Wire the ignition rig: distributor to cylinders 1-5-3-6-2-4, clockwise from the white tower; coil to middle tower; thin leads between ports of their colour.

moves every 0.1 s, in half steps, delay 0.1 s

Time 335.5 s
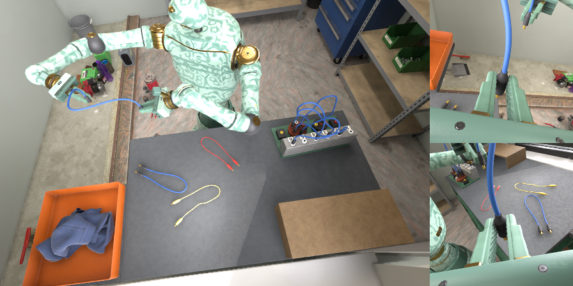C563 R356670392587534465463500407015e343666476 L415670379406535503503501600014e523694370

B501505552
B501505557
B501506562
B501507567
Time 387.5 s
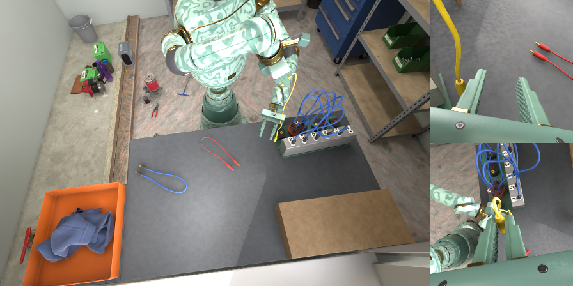C563 R548633374548587511522500402011e462622389 L544733374466553422409500541040e586707486

L513500531
L513500533
L513498531
L508498524
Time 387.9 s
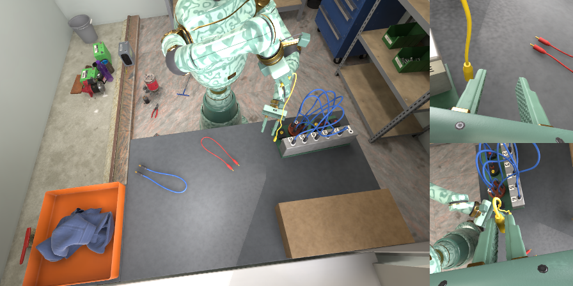C563 R548633374548587511522500402011e462622389 L547733380466553422409500541040e590708491

L504500515
L503500507
hold
hold
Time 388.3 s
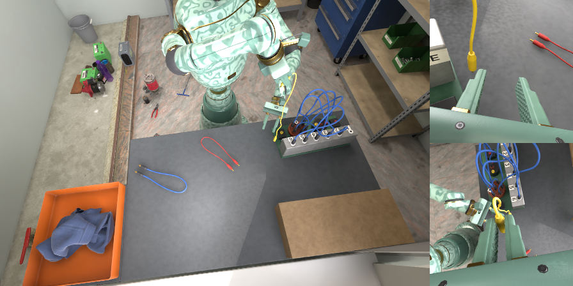C563 R548633374548587511522500402011e462622389 L549732383466553422409500541040e592709495

L501498506502500500510
L502496511
L505496515
L509496520
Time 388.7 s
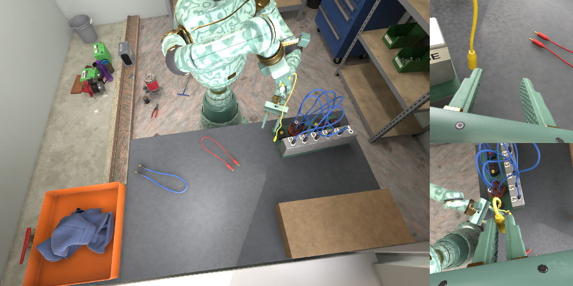C563 R548633374548587511522500402011e462622389 L549732384465553423409500541050e592708495

L510496522
L510496524
L508494524
L510494524
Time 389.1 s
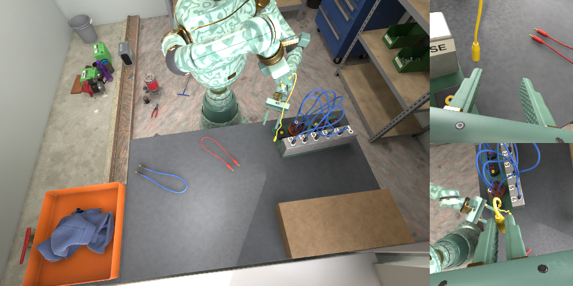C563 R548633374548587511522500402011e462622389 L551731389466553423409500541050e595708500

L510494524
L508494524
L507496519
L507498516500500502500
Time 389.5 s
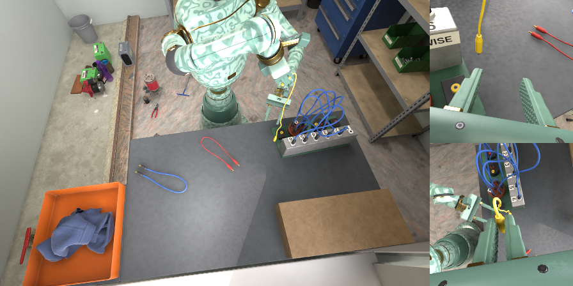C563 R548633374548587511522500402011e462622389 L553730394466553423409500541050e598708505

L504496513
L503498509
L501498504
hold
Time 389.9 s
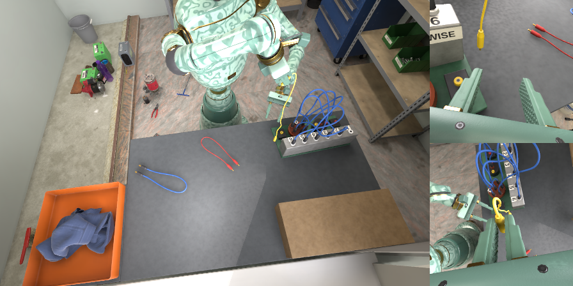C563 R548633374548587511522500402011e462622389 L555730397465553423409499540050e599708507

hold
hold
L506500489498500500490
L510500475
L515500462496500501500
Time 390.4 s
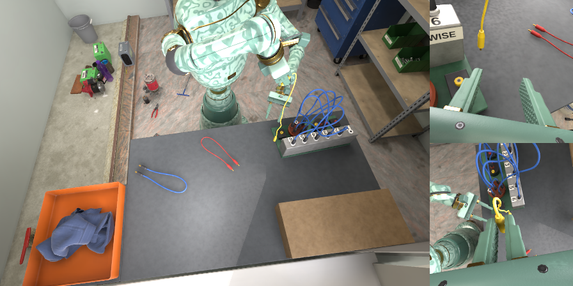C563 R548633374548587511522500402011e462622389 L555730396465552422409499541040e599708507

L517504450494500501500
L512510443496500501500
L504514440496500501500
L497518445
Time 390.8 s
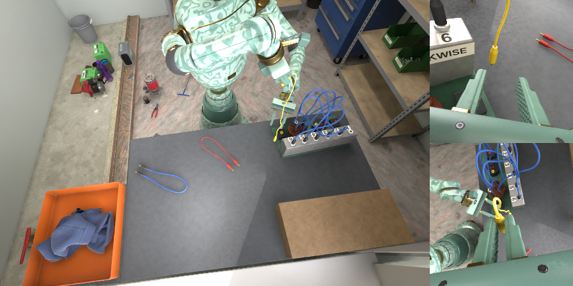C563 R548633374548587511522500402011e462622389 L558731385464550421409499541040e596707499

L492520450498498500500
L491518460
L491516472
L493510483
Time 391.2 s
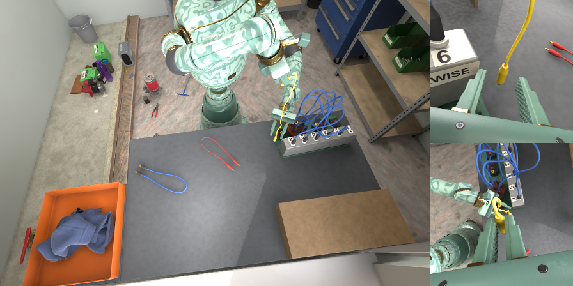C563 R548633374548587511522500402011e462622389 L557735374464548420409500541040e590707490

L496506489
hold
hold
R500500500
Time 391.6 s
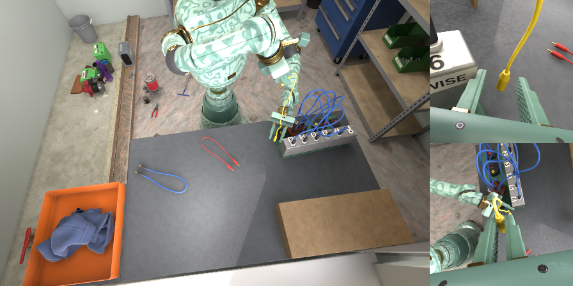C563 R548633374548587511522500402011e462622389 L556737371464548420409500540040e588707487

hold
L500498500
L501492506
L502486511
hold
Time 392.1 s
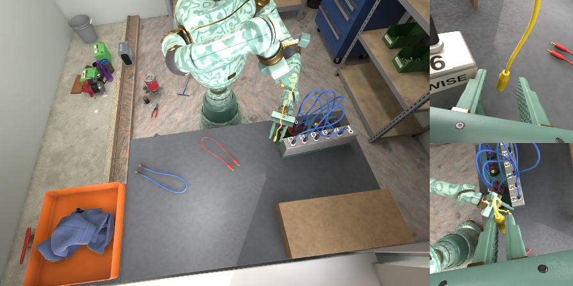C563 R548633374548587511522500402011e462622389 L556736372465548420409500540040e588707488

L500494502
hold
hold
hold
L500500502498500498460
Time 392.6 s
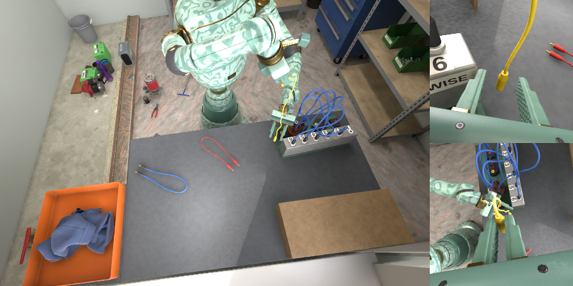C563 R548633374548587511522500402011e462622389 L556735372465548420409500540040e589707488

hold
L498500500500500500500
hold
R500500502 L500494500
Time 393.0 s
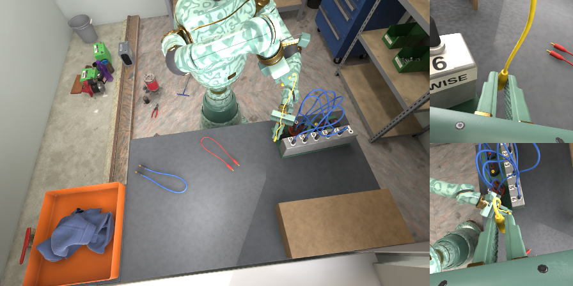C563 R548633374548587511522500402011e462622389 L556735373465548420409501540011e589707488

R498512502 L500476502
R496526501 L500452502
R491540503 L500426502502494500500
R487552504 L499406504504488499500
